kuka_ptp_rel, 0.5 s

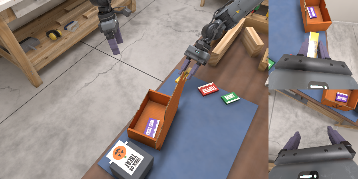R joints 74 13 -108 97 -51 -18 -137, 383 66 1030, 5 31 -95, 82 53 22, 94. L joints -10 67 -73 105 43 -18 -125, 278 351 924, 73 -10 -67, -14 -99 0, 33. Torso joints 740. Base. Camera 883 565 1596, -48 -41 -78, -60 80 -5

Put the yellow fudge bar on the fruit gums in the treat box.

R: PTP_REL {A1 -0.06, A2 -0.12, A3 0.00, A4 -0.10, A5 0.06, A6 -0.01, A7 0.00}
L: PTP_REL {A1 5.76, A2 -8.26, A3 4.66, A4 0.23, A5 -3.16, A6 -13.26, A7 -0.59}
L: GRIP(28.9)
